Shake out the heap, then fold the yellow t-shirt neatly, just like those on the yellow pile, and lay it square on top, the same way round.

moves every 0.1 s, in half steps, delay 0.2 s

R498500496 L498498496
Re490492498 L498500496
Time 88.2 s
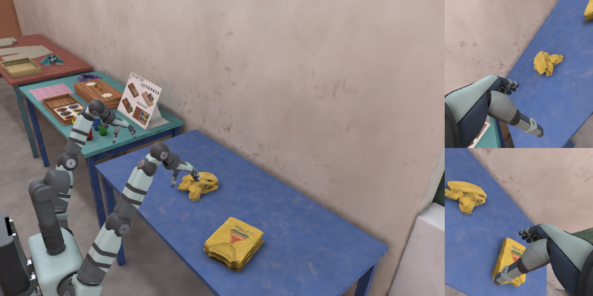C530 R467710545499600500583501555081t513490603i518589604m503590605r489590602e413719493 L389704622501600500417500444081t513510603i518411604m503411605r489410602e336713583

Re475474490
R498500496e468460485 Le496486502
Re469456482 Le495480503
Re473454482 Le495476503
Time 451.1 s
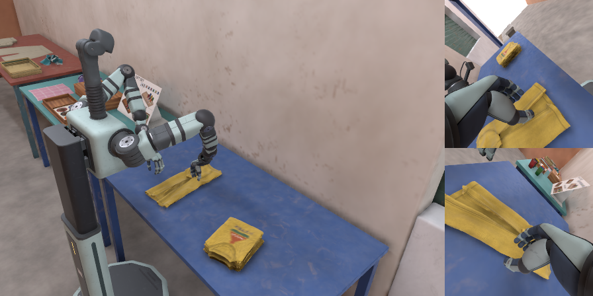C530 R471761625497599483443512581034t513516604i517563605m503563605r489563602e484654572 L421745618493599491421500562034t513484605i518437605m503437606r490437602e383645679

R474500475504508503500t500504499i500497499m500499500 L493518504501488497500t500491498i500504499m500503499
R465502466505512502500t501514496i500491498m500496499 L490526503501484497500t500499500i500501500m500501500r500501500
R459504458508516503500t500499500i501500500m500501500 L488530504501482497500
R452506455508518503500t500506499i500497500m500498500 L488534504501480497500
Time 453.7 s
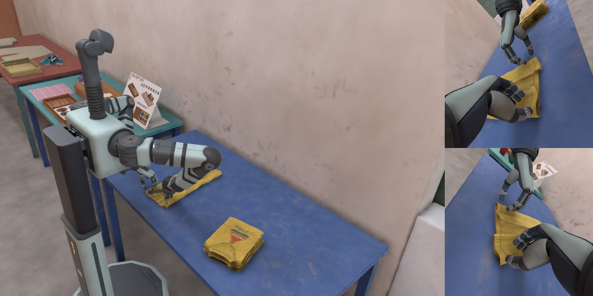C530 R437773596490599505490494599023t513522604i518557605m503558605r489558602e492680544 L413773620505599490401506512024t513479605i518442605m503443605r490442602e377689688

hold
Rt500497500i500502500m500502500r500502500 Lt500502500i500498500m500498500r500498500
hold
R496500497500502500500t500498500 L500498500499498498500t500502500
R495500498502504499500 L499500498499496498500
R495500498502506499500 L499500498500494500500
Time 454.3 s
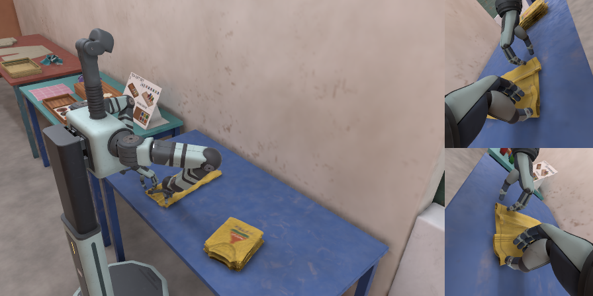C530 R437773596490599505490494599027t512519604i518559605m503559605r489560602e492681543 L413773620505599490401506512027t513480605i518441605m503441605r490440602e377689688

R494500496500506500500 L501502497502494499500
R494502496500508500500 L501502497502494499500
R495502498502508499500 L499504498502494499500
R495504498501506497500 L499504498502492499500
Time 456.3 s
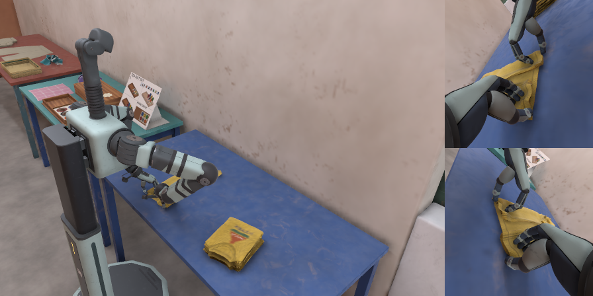C530 R435780595493599509507491599028t512519604i518559605m503559605r489560602e489696540 L415780619508599492400508494028t512481604i518440605m503441605r490440602e375703683

hold
Rt500502500i500498500m500499500r500499500 Lt500498500i500501500m500502500r500502500
Rt500505500i500495500m500495500r500496500 Lt500495500i500505500m500505500r500505500
hold
Rt500505500i500495500m500495500r500496500 Lt500495500i500505500m500505500r500505500
Rt500504500i500495500m500495500r500496500 Lt500496500i500505500m500505500r500505500
Rt500504500i500495500m500495500r500496500 Lt500496500i500505500m500505500r500505500
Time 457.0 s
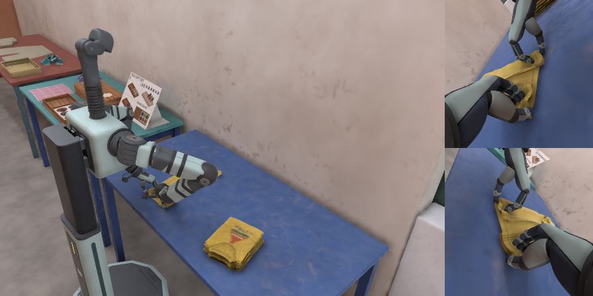C530 R435780595493599509507491599020t512523604i518555605m503556605r489557602e489696540 L415780619508599492400508494021t512478604i518444605m504444605r490444602e375703683

Rt500504500i500494500m500495500r500496500 Lt500496500i500505500m500505500r500505500
Rt500504500i500494500m500495500r500496500 Lt500495500i500506500m500505500r500505500
Rt500504500i500494500m500494500r500496500 Lt500495500i500506500m500505500r500505500
Rt500505500i500493500m500494500r500495500 Lt500495500i500506500m500505500r500506500
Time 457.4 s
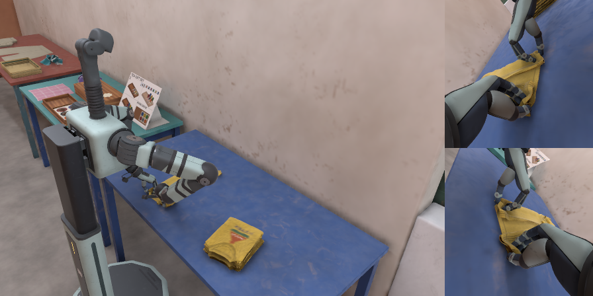C530 R435780596493599509507491599011t513527604i518550606m503552605r489553602e489696540 L415780619508599492400508494012t513473605i518449606m504448605r490450602e376703683

Rt500505500i500493499m500494500r500495500 Lt500495500i500507499m500505500r500506500
Rt500506500i500492498m500499499r500495500 Lt500494500i500507499m500501500r500506500
Rt500505499i500495498m500497498r500495500 Lt500493500i500507498r500506499
Rt502519493i498488495m501492497r500493500 Lt500492499m500499500
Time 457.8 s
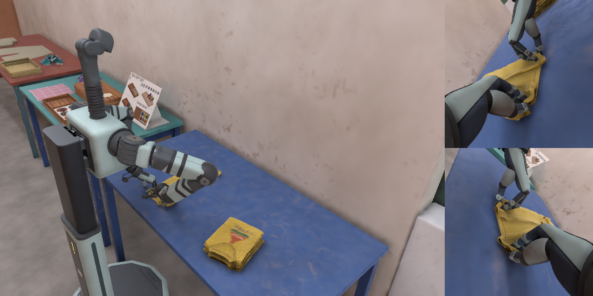C530 R435779596492599509507491599004t513530605i518544606m503548607r489547602e489696540 L415779619509599492401508494003t513469605i518455606m504453606r489456603e376703683

Rt504534482i497480490m501487495r500494500 Lt501488496i499508497m500504499
Rt507544471i496474484m501485492 Lt503472487i497517493m500509497
L496506500t506460475i496524487m501513494
Rm501487493 Lt507457471i495527485m501512494
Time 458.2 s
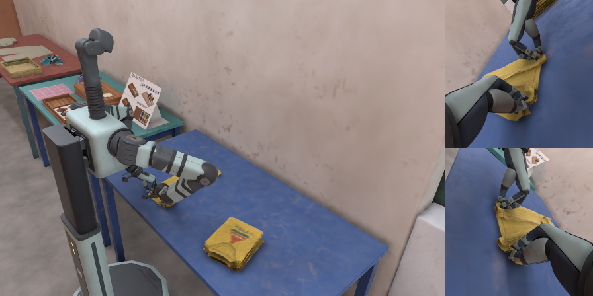C530 R435780596493599509507491599001t512530606i517542605m504545605r489541603e489696540 L415779619509599492401508494000t513467606i519457606m504453605r489462602e376703683

Ri496473484 Lt507457471
hold
R499504498
hold
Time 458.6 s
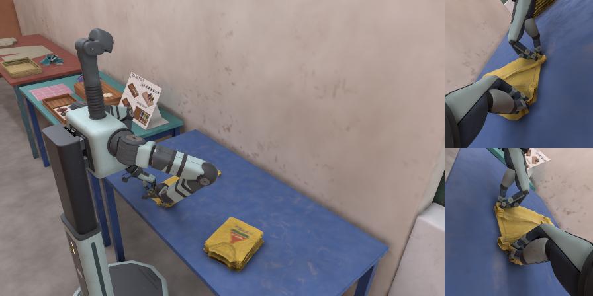C530 R435780595493599509507491599000t513531605i518543606m501544605r488541603e489696540 L415780619508599492400508494000t512465605i519458605m502458604r489462602e375703683

L496506500
hold
Li495527484
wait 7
R501502497 L498504501
R501498497 L498500501
R500492500 L498494501
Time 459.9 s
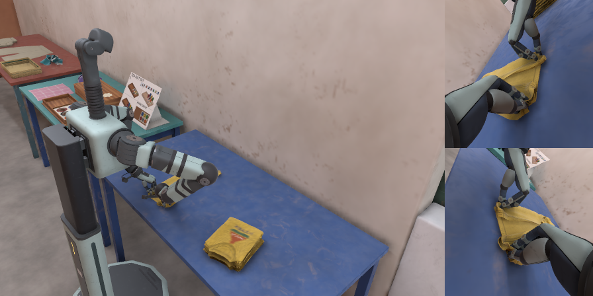C530 R435780596493599509507491599000t513531605i518543606m501544605r488541603e489696540 L415780619509599492401508494000t512464605i519458606m501458604r489462602e375703683

R501484502 L498486501
R502476504 L499476503t508458472
R502468504 L503468505
R505462506497500499500 L506462508500500500500
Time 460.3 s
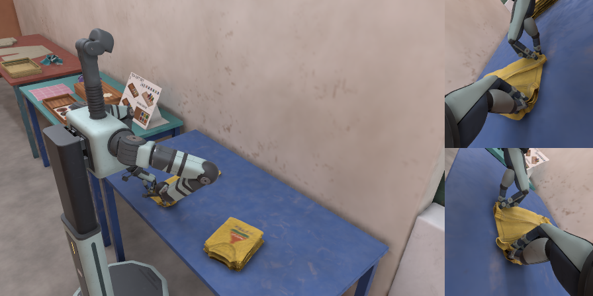C530 R435777596493599509507491599000t513531605i518543606m501544605r488541603e489695540 L415778619508599492400508494000t512464605i519458606m501458604r489462602e376702684

R510458511 L509458509
R513454518498500501500 L512454514499500503500e497430521
R514452520496500502500 L514452520e507420514
R515450521496500500500 L516452523500500504500e525412501
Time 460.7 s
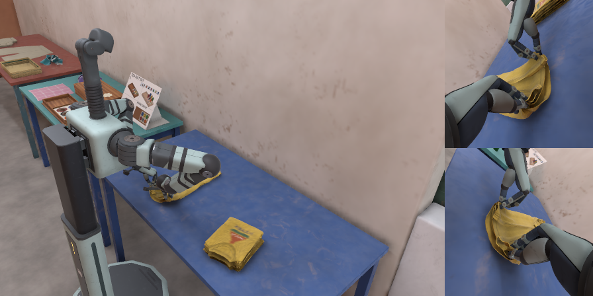C530 R437769598493599508507493599000t513531605i518543606m501544605r489541603e491687540 L417769621508599492400507494000t512463605i519457606m501458604r489462602e376693687

R518452522496500500500 L517454525501500506500e530414494
R518456522 L518458527e521420489
R517460521496500500500 L516462523500500504500e512430492
R512472514 L510472515
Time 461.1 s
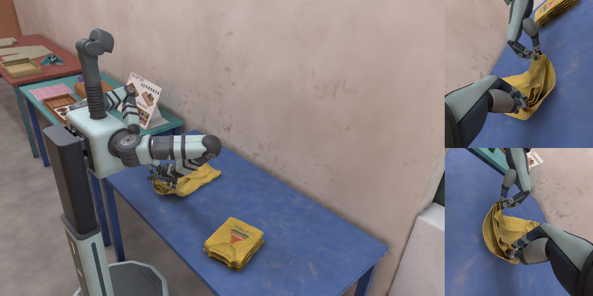C530 R442759603492600506507495600000t513531605i518543606m501544605r489541603e492669546 L422759626505600492400505494000t512463605i519457606m501458604r489462602e379676688

R507482510 L505484511501500502500
L502492504
hold
hold
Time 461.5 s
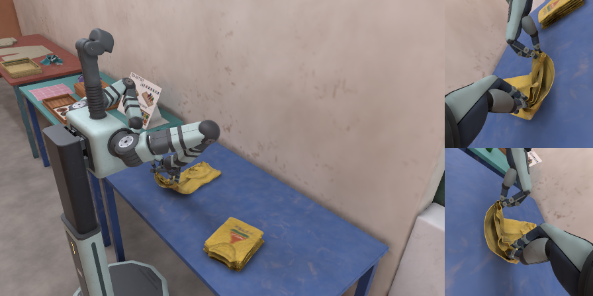C530 R444753606492600504507497600000t513531605i518543606m501544605r489541603e490656551 L424754630504600492400503494000t512463605i519457606m501458604r489462602e380665687

hold
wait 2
L497500499
hold
L498500501
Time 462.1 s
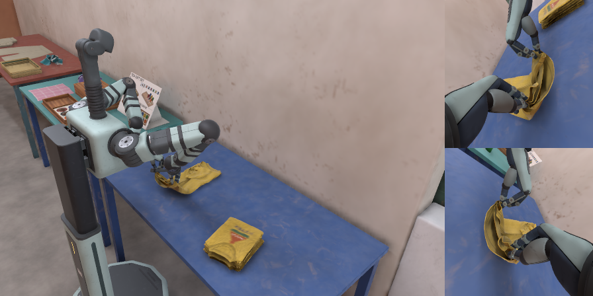C530 R444753606492600504507497600000t513531605i518543606m501544605r489541603e490656551 L424753630504600492400503495000t512463605i519457606m501458604r489462602e381664687

hold
hold
hold
R501492502 L501494502
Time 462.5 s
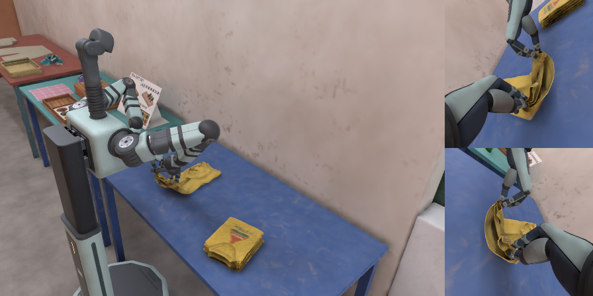C530 R445754606492600504507497600000t513531605i518543606m501544605r489541603e490656551 L424754630504600492400503494000t512463605i519457606m501458604r489462602e381665687

R505486506 L504486507
R512476514497500499500 L510476515501500502500
R518468522 L518468522500500504500
R527462531496500500500 L527464531
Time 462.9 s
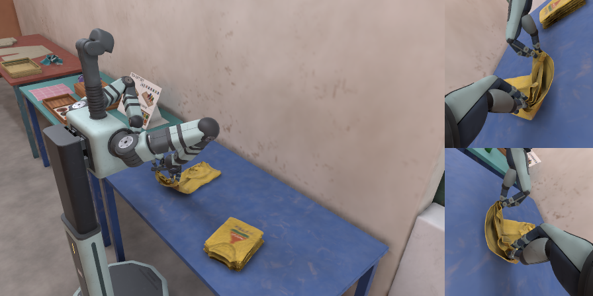C530 R446752607492600504507497600000t513531605i518543606m501544605r489541603e489654552 L425752631503600492400503495000t512463605i519457606m501458604r489462602e380663687

R531462536 L532462537499500503500
R537462542494500501500 L538464544498500505500
R541466546493500504500 L542466548498498505500e477478503
R545472549495500503500 L546474551498498505500
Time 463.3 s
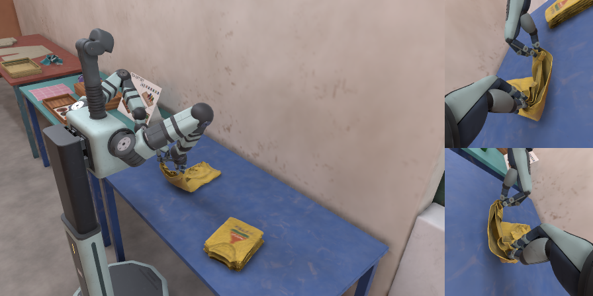C530 R452744614492600501507500600000t513531605i518543606m501544605r489541603e483641556 L431744638500600492400500495000t512463605i519457606m501458604r489462602e376654687

R548480550495500503500 L547482553496500506500
R548488550493500504500 L547490553496500506500
R547496548494500505500 L546496551496500506500
R539502543496502504500 L540502545496500504500
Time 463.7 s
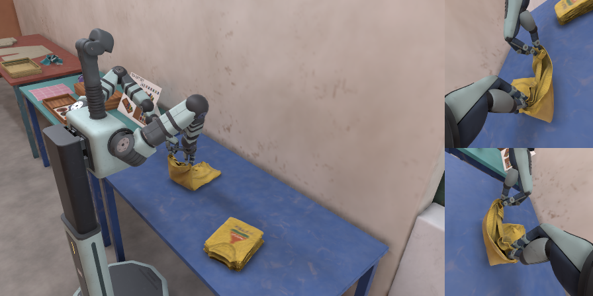C530 R462739625490599496507505600000t513531605i518543606m501544605r489541603e479634559 L441739650496599489400495494000t512463605i519457606m501458604r489462602e373650687

R534502537497500504500 L534504537496500504500
R524502526496500502500 L522504527497500504500
R514502515 L513502516
L504500507
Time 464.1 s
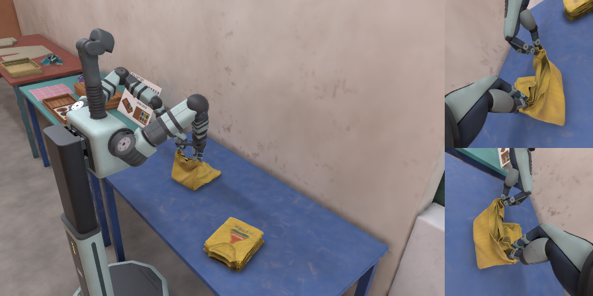C530 R471739634486599492507509599000t513531605i518543606m501544605r489541603e478636565 L450740659491599486401491494000t512463605i519457606m501458604r489462602e375651687

hold
hold
R499498498
hold
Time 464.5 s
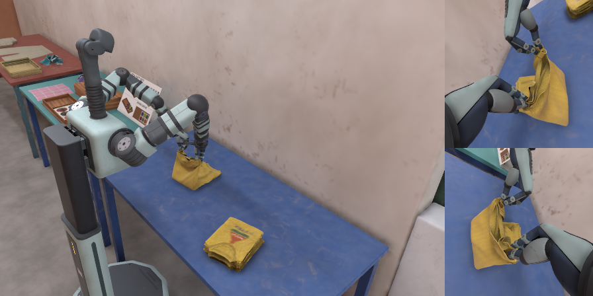C530 R472740635486599491508510599000t513531605i518543606m501544605r489541603e478637567 L451740661491599486401490494000t512463605i519457606m501458604r489462602e375652686

hold
L499498498
Re503508496 Le498510501
R497496499e499510494 Le496512502
Re495510494 L496498497498500501500e496510497
Re495510494 Le496510497
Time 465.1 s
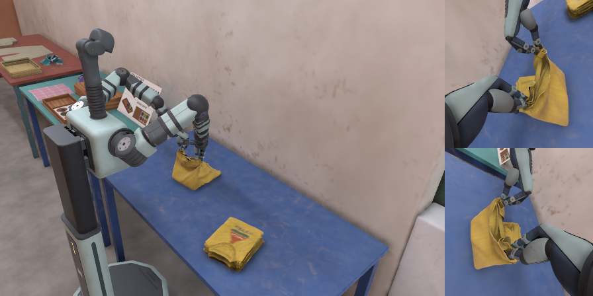C530 R472740635486599492508510599000t513531605i518543606m501544605r489541603e479637566 L451740661491599486401490494000t512463605i519457606m501458604r489462602e375652687

Re493514490 L497496499e494514496
Re490516489 Le493516495
Re489518488 Le493518495
Re489518488 Le493518495
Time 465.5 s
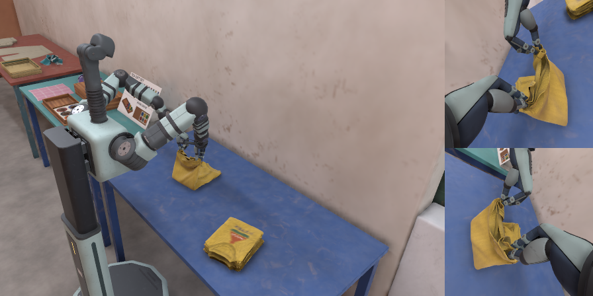C530 R472740635486599492508510599000t513531605i518543606m501544605r489541603e477639564 L451740660491598485401490494000t512463605i519457606m501458604r489462602e374655686

Re487518488 L500498500e494518492
Re487520487 Le494520492
Re487522487 Le492522493
Re487524487 Le492522493
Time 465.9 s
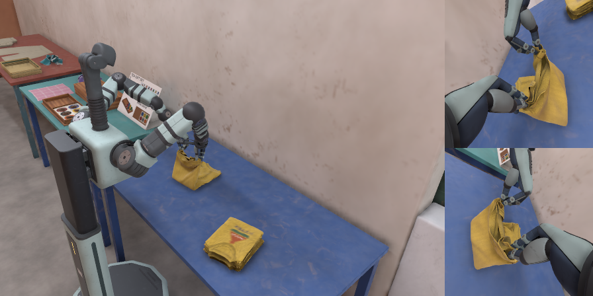C530 R472740635486599492508509599000t513531605i518543606m501544605r489541603e475643561 L451740660491598485401490495000t512463605i519457606m501458604r489462602e371658685

Re489522488 Le494520492
Re491520491 Le495518494
Re492518493 Le497516495
R498500496e494516496 L499500498e498516496
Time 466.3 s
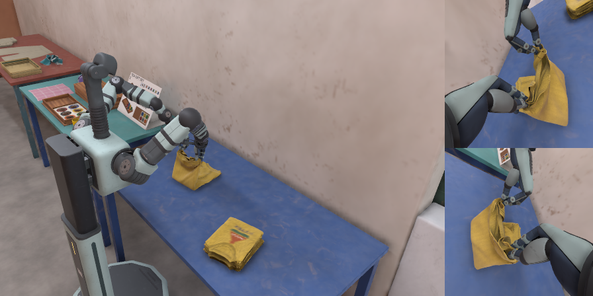C530 R472740635486599492508510599000t513531605i518543606m501544605r489541603e472647557 L451740660491598485401490495000t512463605i519457606m501458604r489462602e369662683

Re496512497 Le501512497
R499500498 L497500499
hold
hold
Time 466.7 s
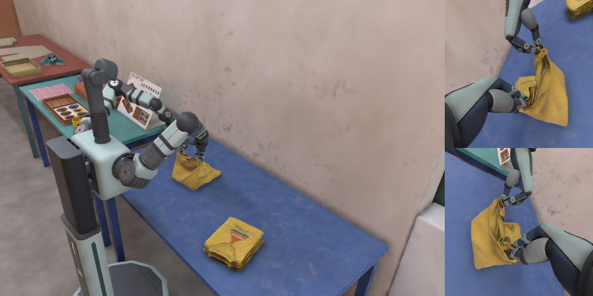C530 R472740635486599491508510599000t513531605i518543606m501543605r489541603e470650555 L451740660491598485401490494000t512463605i519457606m501458604r489462602e368665683

hold
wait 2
R500496500 L500496500
R501492502499500503500 L501492502
R504486504 L504486504
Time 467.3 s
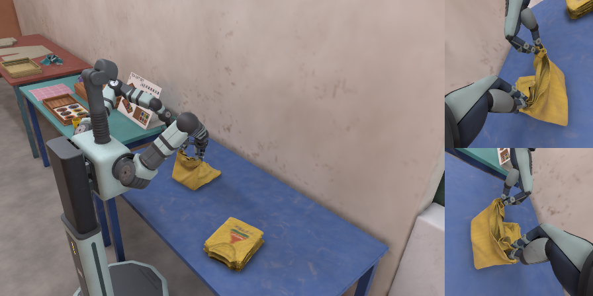C530 R472740635486599491508510599000t513531605i518543606m501543605r489541603e470650555 L451740661491598485401490494000t512463605i519457606m501458604r489462602e368665683

R508484507 L507482510499498503500
R513484513498498501500 L513480516
R520486521497498504500 L517482521499500503500
R525492528496500504500 L522492527497500504500
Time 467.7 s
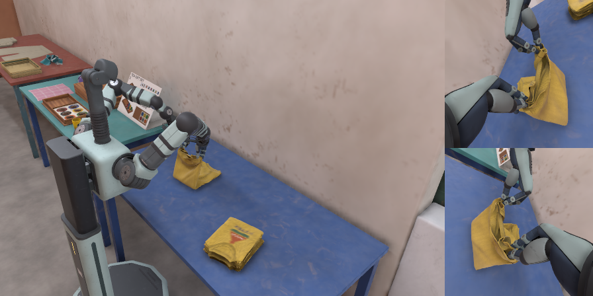C530 R474737637485598491507510599000t513531605i518543606m501543605r489541603e470650555 L453737662490598485401489494000t512463605i519457606m501458604r489462602e368664682

R530502532496500504500 L530502532496498504500
R535514538494500505500 L535514538496498504500
R540526545493502504500 L540524545496500506500
R540534545493502504500 L540534545495500507500
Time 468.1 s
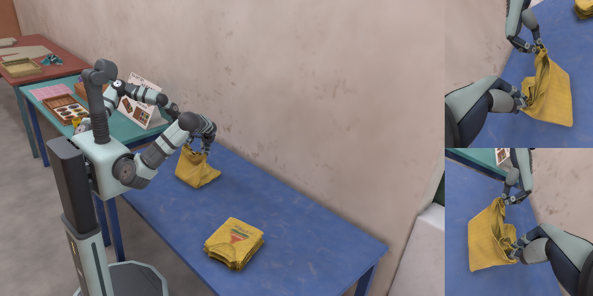C530 R480737643481597488506514599000t513531605i518543606m501543605r489540603e471653561 L458736669487598482401486493000t512463605i519457606m501458604r489462602e372665680

R537538542494500505500 L539538541495498507500
R535544538494500505500 L535544538495498507500
R533550535494502505500 L533550535494498505500
R529552530494502505500 L529552530494498505500
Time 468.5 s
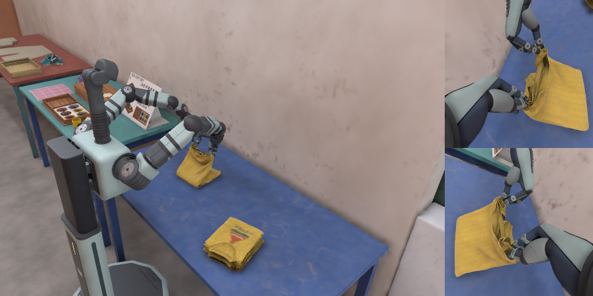C530 R489744653477596482506520598000t513531605i518543606m501543605r489540603e473662574 L467744678482596478402480494000t512463605i519457606m501458604r489462602e383671678

R523550529494502505500 L525550528496500504500
R518546522496502504500 L520546521496500504500
R515542517497500504500 L515542517497498504500
R512532510496500502500 L510532511497498504500
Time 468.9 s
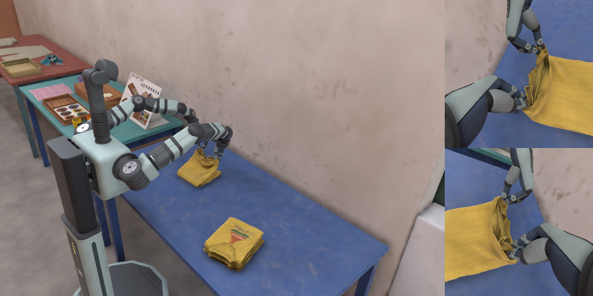C530 R495756660472593478507525597000t513531605i518543606m501543605r489540603e474676585 L474755685478594473403476494000t512463605i519457606m501458604r489462602e395683674

R505524506 L505524506
R502516504498502501500 L501516502
R500510500r501498499 L497508499
L496504500501500502500
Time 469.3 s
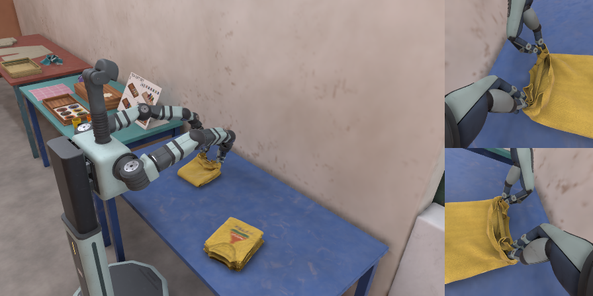C530 R498763662471592476506527596000t513531605i518543606m501543605r489540603e474687591 L476762688476593471404473494000t512463605i519457606m501458604r489462602e401692670

hold
hold
R496498497
hold
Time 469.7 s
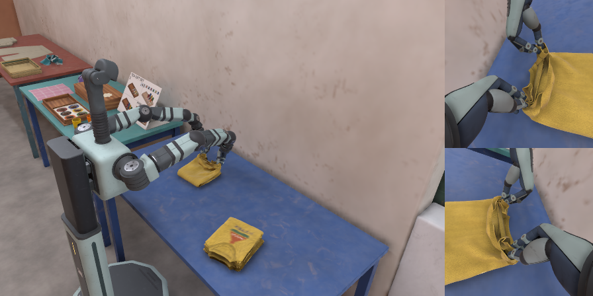C530 R498764663470592476507528596000t513531605i518543606m501543605r489540603e474689592 L476763688475593472404472494000t512463605i519457606m501457604r489462602e403694669

hold
L496498496
R497498495 L494496496
L494496496
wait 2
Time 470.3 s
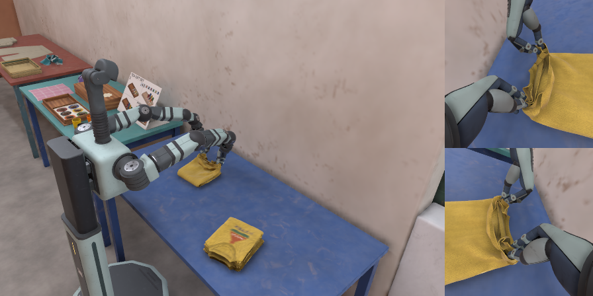C530 R498764662470592476507527596000t513531605i518543606m501543605r489540603e474688591 L476762688475593472404472494000t512463605i519457606m501457604r489462602e402693669

R496498497
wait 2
R497504499498500501500 L496506497498500501500
R498512501 L497512499
R500520504496500502500 L498520501496498502500
R500524504497500504500 L499526503496498502500
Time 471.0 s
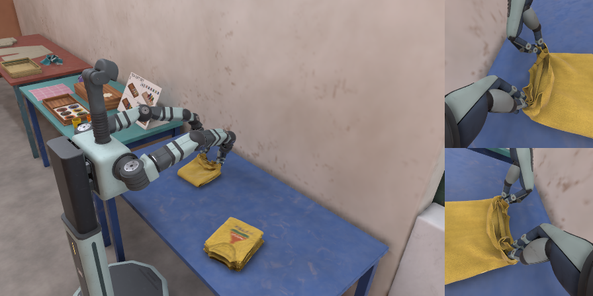C530 R498764662470592475507528596000t513531605i518543606m501543605r489540603e474689592 L476763688475592471404472494000t512463605i519457606m501457604r489462602e403694669

R499526503497502504500 L498528501497498504500
R497524499497502504500 L498522496497500504500
R496518497 L497516495496500502500
R496512497498500501500 L495510494
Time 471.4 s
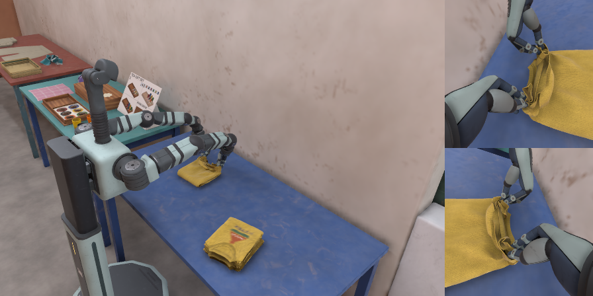C530 R498769664468591473506530595000t513531605i518543606m501543605r489540603e472697595 L477768689473591469405470494000t512463605i519457606m501457604r489462602e405702666

L493504495
hold
hold
hold
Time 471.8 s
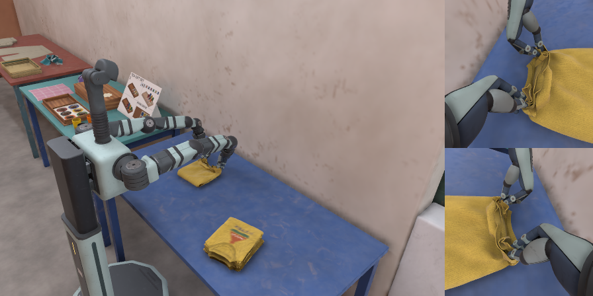C530 R498772664466590472506532595000t513531605i518543606m501543605r489540603e471702597 L477771689473590467405469494000t512463605i519457606m501457604r489462602e407707664

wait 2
R495498494 L491498496e504512494
L490498494501500502500e505510493
Le503506496
hold
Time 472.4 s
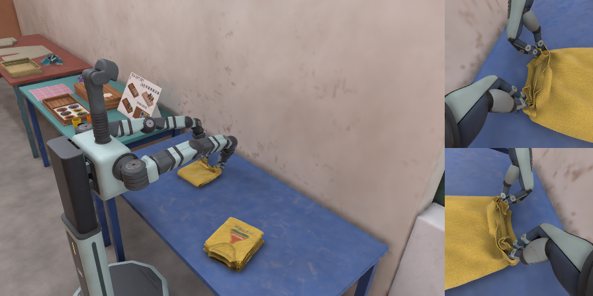C530 R498772664466590472506532595000t513531605i518543606m501543605r489540603e471702596 L477771689473590467405469494000t512463605i519457606m501457604r489462602e407708663

hold
Rt506542473i496473484 L494496496t507460473i495527484
R495496498t504531483i498483491m503494496r500504500 L496496497t505472484i497518491m502504497r499494501
R496494500t501507496i499504500m502507500r499515501 L498496496t502497497i499497500m501493500r499487501
R496496500t500489500i500516500m501515501r500517500 L497496495t501517500i499485500m502484501r499482501
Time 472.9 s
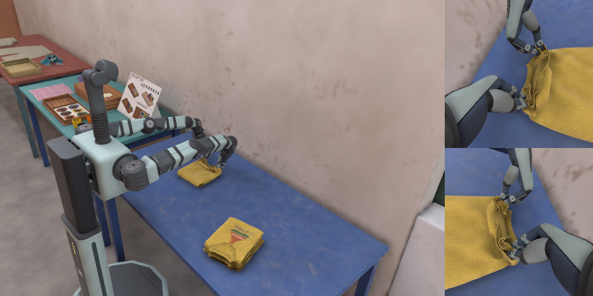C530 R498772664466590472506532595000t513531605i518543606m501543605r489540603e471702596 L477771689472590467405468494000t512463605i519457606m501457604r489462602e407708663

R495496498t500485500i500518499m500515500r500515499 L497494495t501521500i499483499m501484501r500484500e499500503
R495494498t500484501i500515499m500512500r501508499 L497494495t501521500i499484498m501488501r501489499
R496494500t500493500i500506500m500505500r501504499 L498494496t500509500i500494499m501495500
R496496500i500501500m500501500 L497496495499500498500t500502500i500499500m500499500
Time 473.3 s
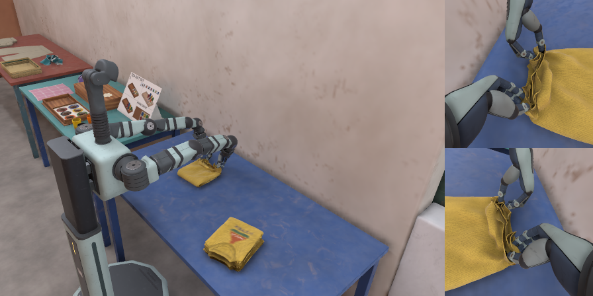C530 R498772665466590472506532595019t513524605i518555606m503556605r489557603e470703597 L478771689472590467405468494017t513474604i518445606m503444605r488445603e408709662

Ri500499500r500501500
Rt500501500i500499500 Lt500499500
Lt500499500i500501500
hold
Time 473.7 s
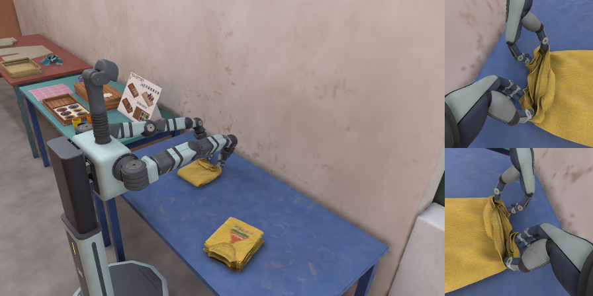C530 R499771666466590472506532595032t513517605i518561605m503561605r490561602e469705598 L479770689472590467405469494032t513483604i518439605m503439605r489439602e408711662

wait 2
R496494496 L493494495
R496490496 L494490496e496496506
R496484497 L495482498e494492510
R499476498 L495478498e490490512
R497474499 L495476498e495492507
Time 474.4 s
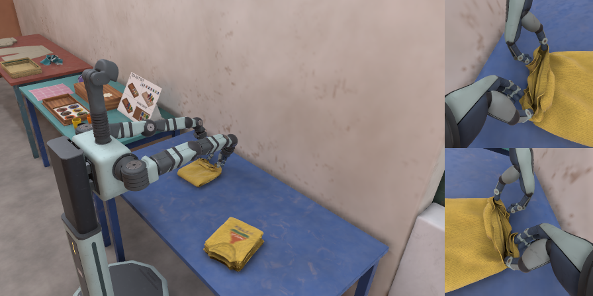C530 R499771666466590472506532595030t513518605i518561605m503561605r490561602e469705598 L479770689472590467405469494030t513482604i518440605m503439605r489439602e407711663

R496476497502500499500 L496476500502498499500e497488504
R497480495506502495500 L497478499504498496500
R494482492510504493500 L493482495507496492500
R490484489509504491500 L488484490509496491500
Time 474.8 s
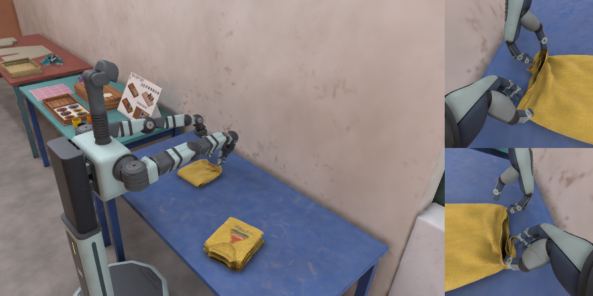C530 R500766667466590473507531595030t513518605i518561605m503561605r490561602e468705599 L480765690472590467405469494030t513482604i518440605m503439605r489439602e406707665

R488486490509504491500 L487484488509496491500
R489488492509504491500 L487490488509496491500
R489488492509504491500 L488490490509496491500
R488490490509504491500e512476476 L488492490509496491500
